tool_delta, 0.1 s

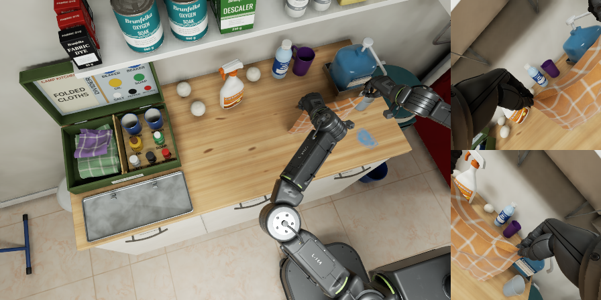R 492 911 573, -12 96 25, -43 -27 86, 0, tips 13 33 105, 19 41 105, 5 41 105, -11 38 103, -24 40 92. L 291 907 512, -4 96 27, 11 27 -96, 0, tips 12 -34 105, 17 -43 106, 2 -38 105, -10 -38 103, -23 -40 92. Base. Camera 2077, 1 93 37, 100 -1 0

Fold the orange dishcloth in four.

R500500500t503529485i497484492m499492496r500500500l500500500 Lt504470485i499519492m502507496r500500500l500500500 B500500500
